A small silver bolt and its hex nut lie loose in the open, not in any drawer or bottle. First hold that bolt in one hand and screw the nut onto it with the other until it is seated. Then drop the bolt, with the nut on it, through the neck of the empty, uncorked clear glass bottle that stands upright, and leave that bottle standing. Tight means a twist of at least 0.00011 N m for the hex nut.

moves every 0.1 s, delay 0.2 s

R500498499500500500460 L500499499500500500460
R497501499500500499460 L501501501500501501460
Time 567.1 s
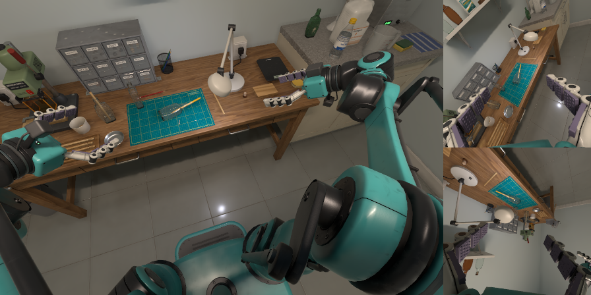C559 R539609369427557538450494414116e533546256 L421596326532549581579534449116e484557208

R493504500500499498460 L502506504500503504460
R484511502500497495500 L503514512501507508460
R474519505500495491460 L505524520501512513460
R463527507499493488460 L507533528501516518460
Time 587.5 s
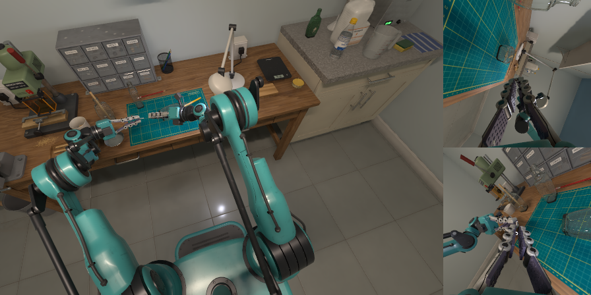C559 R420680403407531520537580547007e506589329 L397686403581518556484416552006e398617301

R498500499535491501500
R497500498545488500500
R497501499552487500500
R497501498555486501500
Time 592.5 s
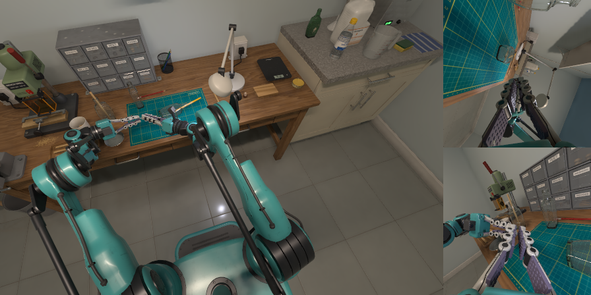C559 R410683405408507540536560571007e496602331 L397686403581518555483416552007e398617301

R501499500477507505500
R501499500477508505500
R501499500477508505500
R501499499478508505500
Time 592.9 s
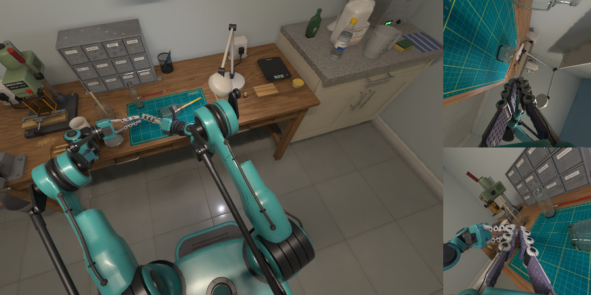C559 R410684405411512544536577552007e495599329 L397686403581518555484416552006e398617301

R501499499478507505500
R500499499477507505500
R500499499477507505500
R500499499477507505500
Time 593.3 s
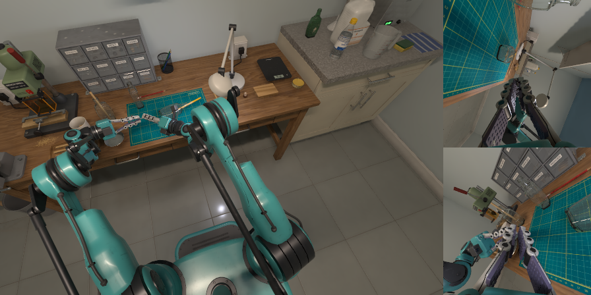C559 R411684405415520548534591523007e495594326 L397686403581518555484416552006e398617301

R501499499477507505500
R501499499477507505500
R501499499477507505500
R501499500477507505500
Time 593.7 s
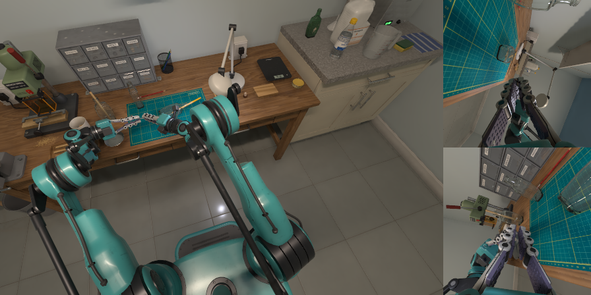C559 R411684405417527549530595499007e495591324 L397686403581518555484416552006e398617301

R501499500477507505500
R501499499477507505500
R501499499477507505500
R501499499477508505500
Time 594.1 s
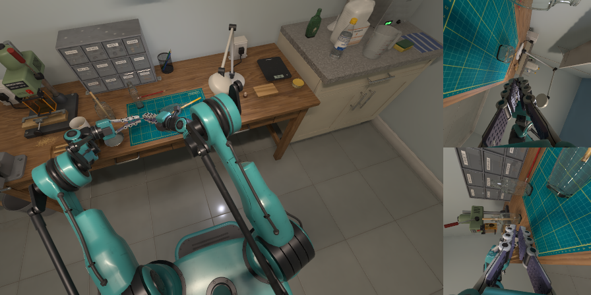C559 R411684405419536547522592467007e496587322 L397686403581518555484416552006e398617301

R500499499477508506500
R500499499477507506500
R501499499479507505500
R501499499485505503500
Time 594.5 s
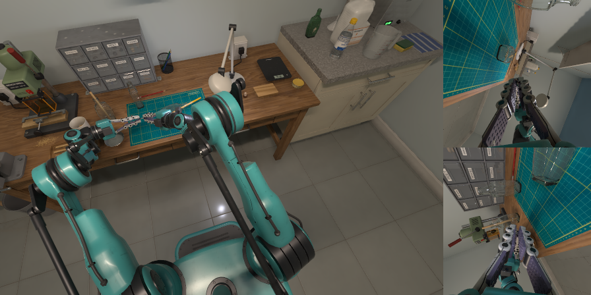C559 R411685405421543544514582445007e497585321 L397686403581518555484416552006e398617301

hold
hold
hold
hold
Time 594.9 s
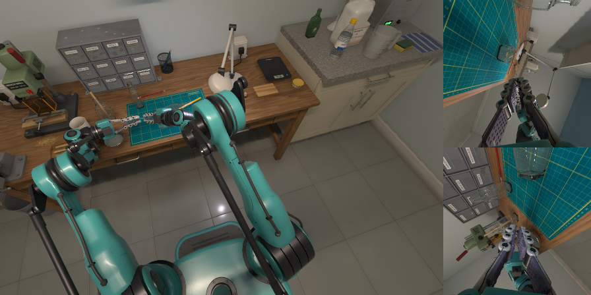C559 R411685404422547540506571429007e498584321 L397686403581518555484416552006e398617301

R502498499
R503497499
hold
hold
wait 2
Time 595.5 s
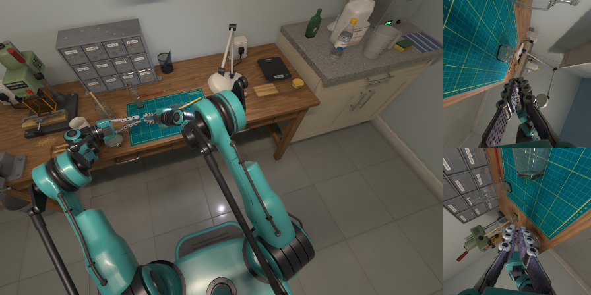C559 R411685404422547540506570429007e498584321 L397686403581518555484416552006e398617301

R503498499
R506497499
R509496498504497500500
R511494498509494499500
R512493498518488497500
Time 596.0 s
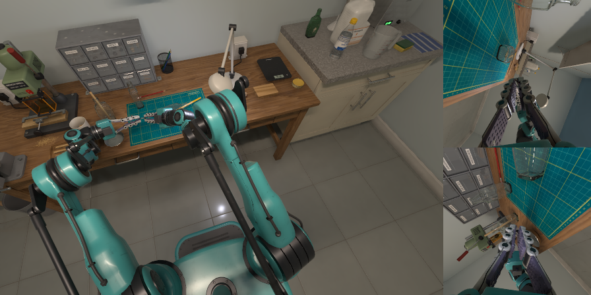C559 R413684404421547540507571430007e499583321 L397686403581518555484416552006e398617301

R512493498527483495500
R511493498537478493500
R510492499543474492500
R508492499547472491500
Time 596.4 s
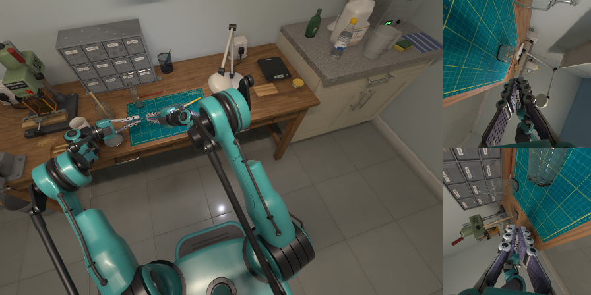C559 R416682404417541538521586454007e501584323 L397686403581518555484416552006e398617301

R508492499547472491500
R507493499545473492500
R507493499540476493500
R506494499530481495500
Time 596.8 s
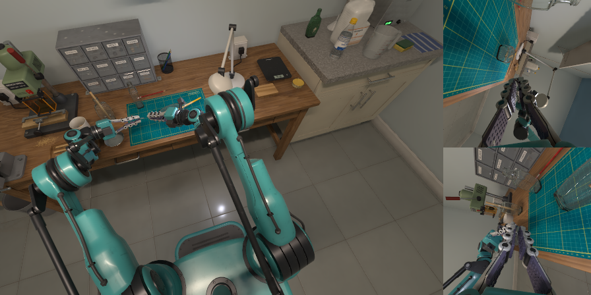C559 R419680403410532529537592513007e504587327 L397686403581518555484416552006e398617301

R505496499521487497500
R503497499512493498500
hold
hold
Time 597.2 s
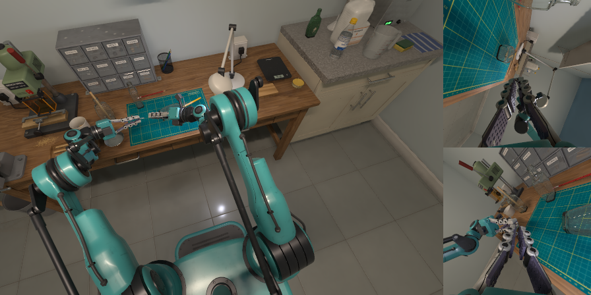C559 R420679403407529521536581545007e506589329 L397686403581518555484416552006e398617301

hold
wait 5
R501499499509497500500
R500499499520495501500
R498500500534491501500
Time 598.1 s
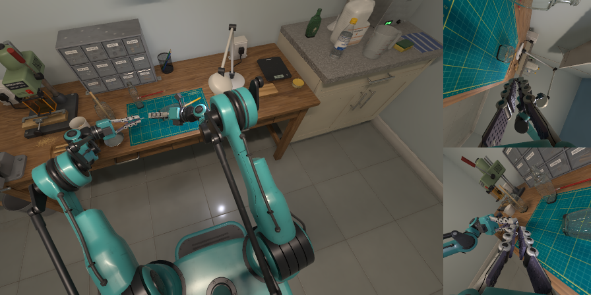C559 R420679403407530521536580547007e506589329 L397686403581518555484416552006e398617301

R497500500545488501500
R497501500552486501500
R497501499555485502500
R497502499556485502500
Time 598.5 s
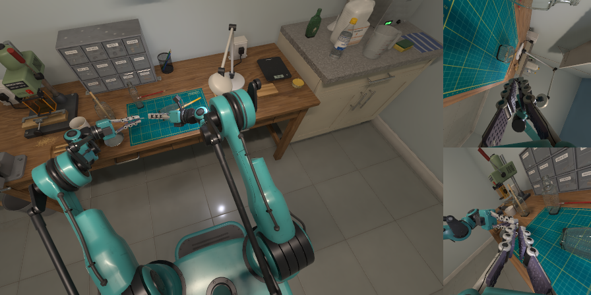C559 R419680403404521521529555579007e505595332 L397686403581518555484416552006e398617301

R497502499556485502500
R497502499556485501500
R496501498553486501500
R494501499542489501500
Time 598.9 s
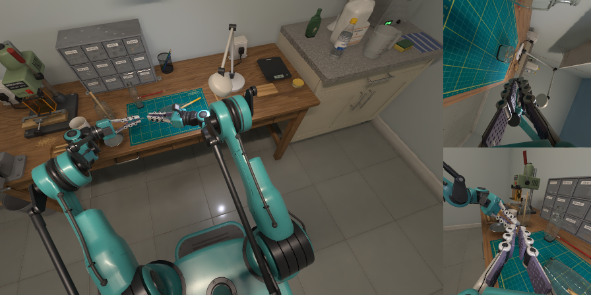C559 R417681403401508513512495599007e505604336 L397686403581518555484416552006e398617301

R492501499529492501500
R492502500
R493501500
R496500500502500500500
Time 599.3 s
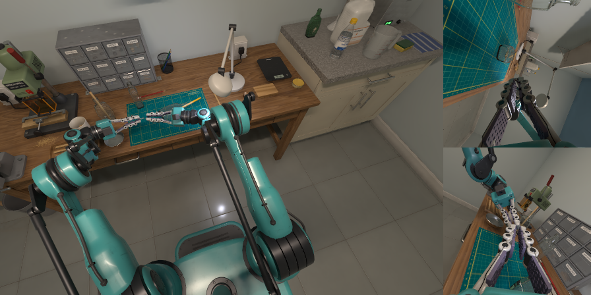C559 R415682403400504503501453588007e505608338 L397686403581518555484416552006e398617301

hold
hold
hold
hold
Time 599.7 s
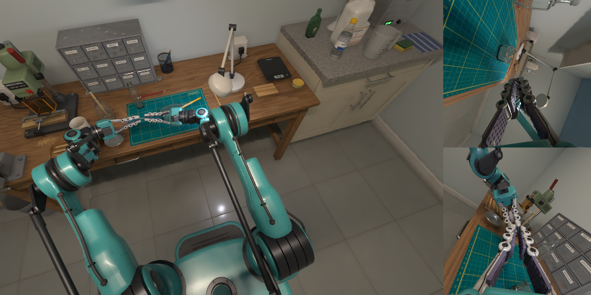C559 R413683403400504502500448585007e504610338 L397686403581518555484416552006e398617301

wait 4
R499498500
R497499500
R495500501
R495500501
R495500501
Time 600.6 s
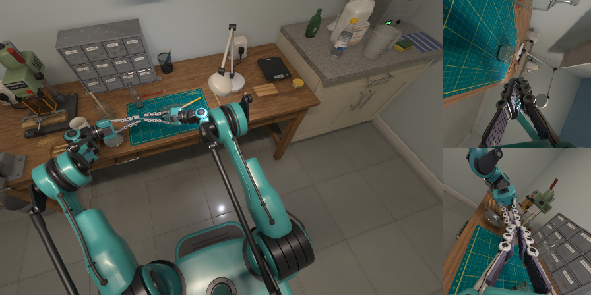C559 R412683403400504502500448585007e503611338 L397686403581518555484416552006e398617301

R496500501499500500500
R498499500493502502500
R500499500485505503500
R501498500480506504500
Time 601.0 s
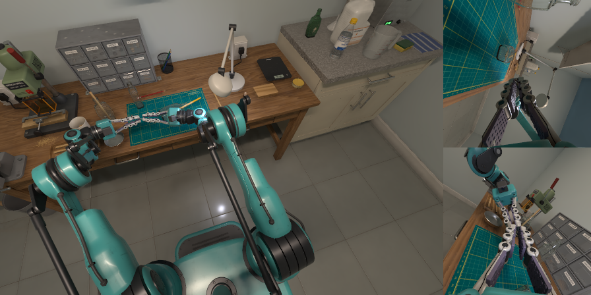C559 R410684404400504503501450587007e502612338 L397686403581518555484416552006e398617301

R501498500478507504500
R501498499477507504500
R500498499477507504500
R500498499477507504500
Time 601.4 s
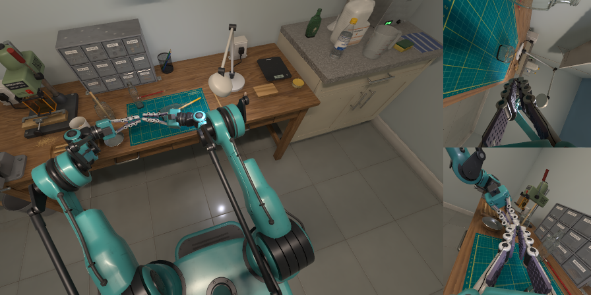C559 R411684404400501509508469595007e502612337 L397686403581518555484416552006e398617301

R501498500477507504500
R501498500477507504500
R501498500477507504500
R501498499477507504500
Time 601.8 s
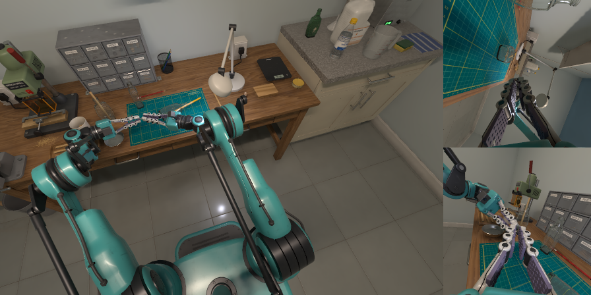C559 R411684404402500517517497598007e500610336 L397686403581518555484416552006e398617301

R500498499477507504500
R500498500477507505500
R501498500477507505500
R501498501477507504500
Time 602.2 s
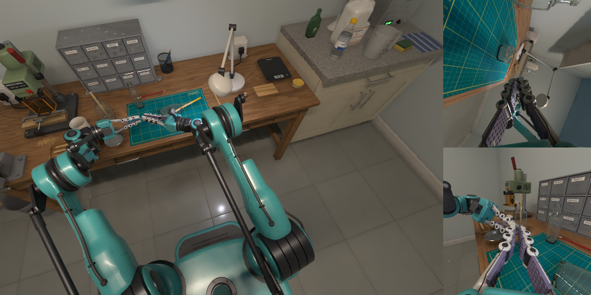C559 R410684404404501527526528593007e499608334 L397686403581518555484416552006e398617301

R501498500477507504500
R501498500477507504500
R501499500477507504500
R501499500477507504500
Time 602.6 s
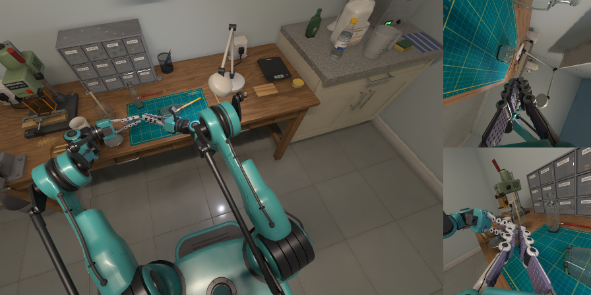C559 R411684404406504534531553579007e497604333 L397686403581518555484416552006e398617301

R501499500477507504500
R501499500477507504500
R501499500477507504500
R501499500477507504500
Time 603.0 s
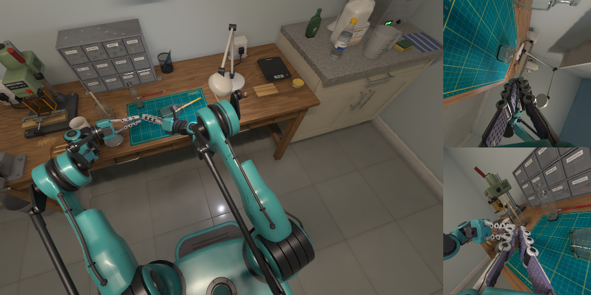C559 R411684405408509539533571562007e497602331 L397686403581518555484416552006e398617301

R501499499477507504500
R501499499477507505500
R501499499477507505500
R501498499477507504500
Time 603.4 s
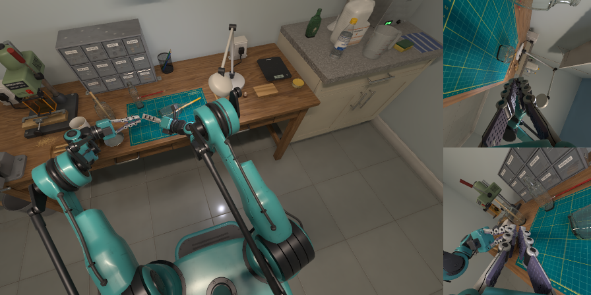C559 R411684405412517543533588534007e496597328 L397686403581518555484416552006e398617301

R500498499477507504500
R500498499477507504500
R501498499477507504500
R501498500477507504500
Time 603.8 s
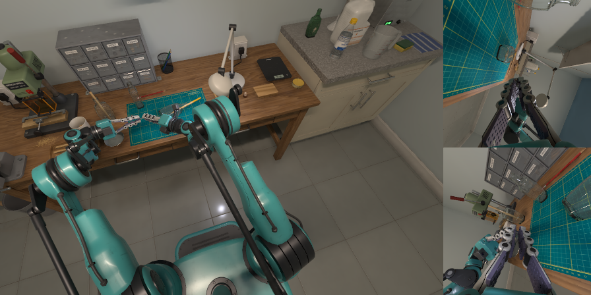C559 R411684405414524545530595507007e496593326 L397686403581518555484416552006e398617301

R501498500477507504500
R501498500477507504500
R501499499477508504500
R501499499477508504500
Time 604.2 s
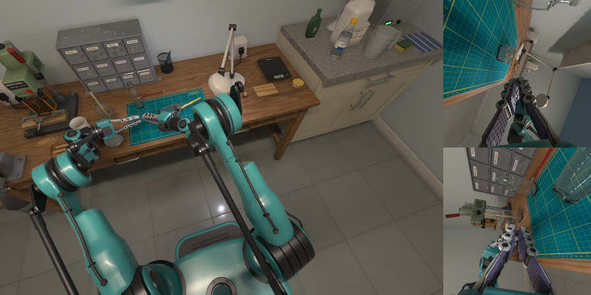C559 R411684405416532544525594478007e497589324 L397686403581518555484416552006e398617301

R501499499477507505500
R501499500477507505500
R501499500477507505500
R501498499476507504500
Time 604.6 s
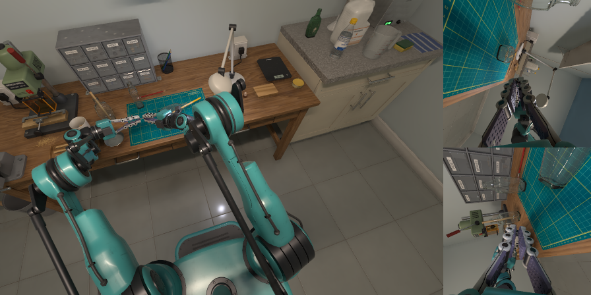C559 R411684405418540542517586452007e497587323 L397686403581518555484416552006e398617301

R501498499478507504500
R501498499484505503500
hold
hold
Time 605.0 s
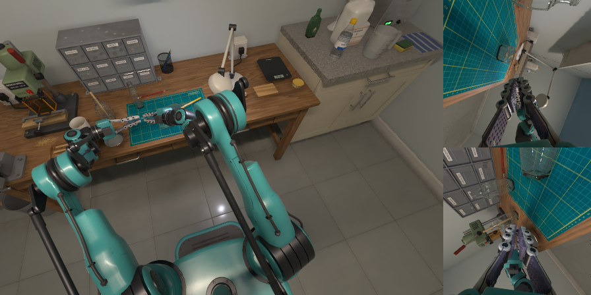C559 R411685404419546537509571431007e498585322 L397686403581518555484416552006e398617301

hold
hold
R502498499
R504497499
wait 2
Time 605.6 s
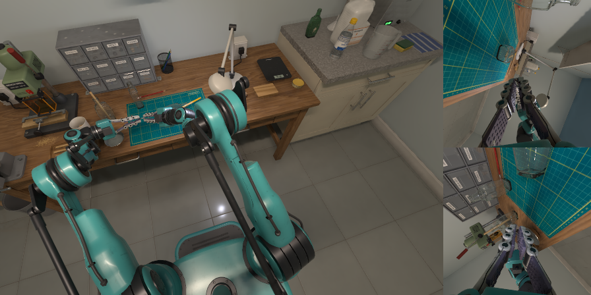C559 R411685404419547537508570429007e499585322 L397686403581518555484416552006e398617301

hold
hold
R503498499
R505497499501500500500
R508496498504498499500
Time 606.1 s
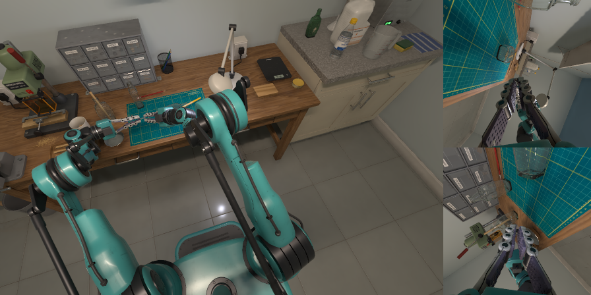C559 R412684404419547537508570429007e499584322 L397686403581518555484416552006e398617301

R510495498509494499500
R512494498518489497500
R512493499527484496500
R511493500536478495500
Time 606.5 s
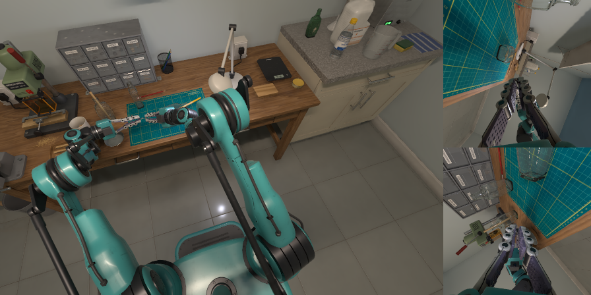C559 R414683404418545536513576436007e501584322 L397686403581518555484416552006e398617301

R509493500543474494500
R508493501547472494500
R507493500548472494500
R507493500544474494500
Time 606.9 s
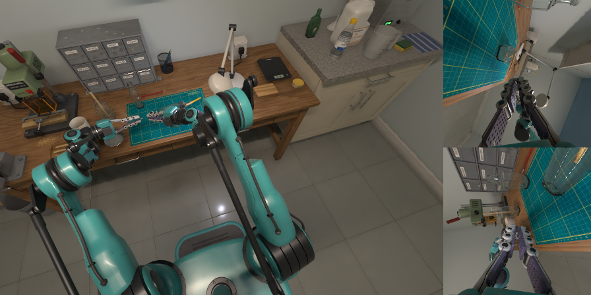C559 R417682404413537532529592475007e503586325 L397686403581518555484416552006e398617301

R507494499539477495500
R506495500530482496500
R504496499521487497500
R503497499512493498500
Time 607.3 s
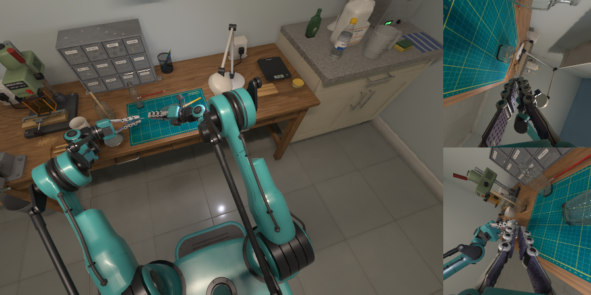C559 R419680404407529520535587535007e506590329 L397686403581518555484416552006e398617301

R502498499
hold
hold
hold
